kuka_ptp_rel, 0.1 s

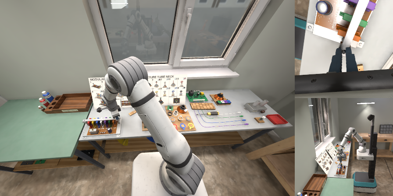R joints -44 38 105 0 37 -72, 442 363 104, 0 0 -100, 90 43 0, 8. Torso joints 479. Base. Camera 4 146 771, 69 -4 -72, -5 -100 0

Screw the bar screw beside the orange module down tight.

PTP_REL {A1 0.12, A2 0.09, A3 -0.17, A4 0.26, A5 0.21, A6 11.71}
GRIP(0.0)
